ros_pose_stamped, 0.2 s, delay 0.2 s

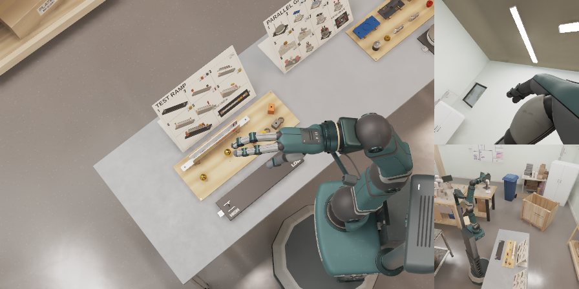R 348 32 1263, 84 9 -54, 55 -5 84, 96, tips 15 -12 123, 21 106 124, 4 106 125. Base. Camera 360 371 2363, 6 -32 -95, -100 5 -8
pose: {position: {x: 0.3476, y: 0.0316, z: 1.2629}, orientation: {x: 0.620, y: 0.622, z: 0.374, w: 0.300}}
gripper: {position: 0.0960}
thumb: {thumb_x: 0.0150, thumb_y: -0.0120, thumb_z: 0.1231}
index: {index_x: 0.0212, index_y: 0.1056, index_z: 0.1243}
middle: {middle_x: 0.0040, middle_y: 0.1063, middle_z: 0.1253}
base: {forward: 0.0000, left: 0.0000, turn_left: 0.000}

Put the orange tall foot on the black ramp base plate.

pose: {position: {x: 0.3468, y: 0.0314, z: 1.2631}, orientation: {x: 0.620, y: 0.621, z: 0.374, w: 0.300}}
gripper: {position: 0.0781}
index: {index_x: 0.0165, index_y: 0.1056, index_z: 0.1242}
middle: {middle_x: 0.0050, middle_y: 0.0515, middle_z: 0.0962}
base: {forward: 0.0001, left: 0.0000, turn_left: 0.000}
